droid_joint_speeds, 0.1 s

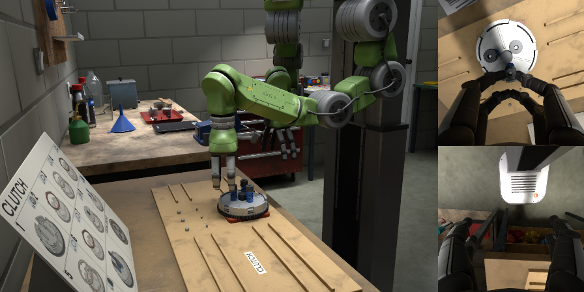R joints -49 -52 20 146 117 152 75, 150 -121 56, 0 0 -100, 0 100 0, 126, tips 18 -74 147, 18 74 147, -18 74 147, -18 -74 147. L joints -3 -19 75 58 60 -147 -53, 481 172 89, 1 0 -100, 44 90 0, 11, tips 18 12 146, 18 -15 146, -18 -5 143, -18 4 143. Torso joints 735. Base. Camera 819 993 430, -36 -90 -26, -92 38 -4

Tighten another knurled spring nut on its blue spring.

[0.00, 0.00, 0.00, 0.00, 0.00, 0.00, 0.00, 0.00, 0.000, 0.000, 0.000, 0.000, 0.000, 0.000, 0.000, 0.000, 0.000, 0.000, 0.000, 0.000, -0.01, 0.04, -0.01, -0.02, -0.01, 0.02, 0.02, 1.00, 0.000, 0.000, 0.000, 0.000, 0.000, 0.000, 0.000, 0.000, 0.000, 0.000, 0.000, 0.000, 0.000, 0.000, 0.000, 0.00]
